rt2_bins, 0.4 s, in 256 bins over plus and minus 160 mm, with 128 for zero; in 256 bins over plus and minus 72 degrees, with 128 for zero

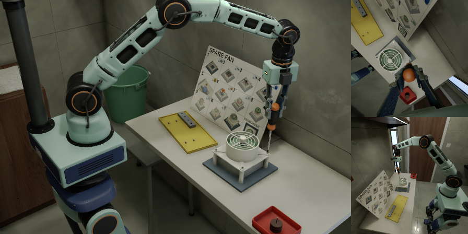R 572 -288 253, 1 1 -100, 92 -40 1, 29. Base. Camera -381 -992 955, 51 67 -54, 80 -61 0

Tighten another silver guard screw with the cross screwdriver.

0 127 129 128 128 128 36 252 128 128 128
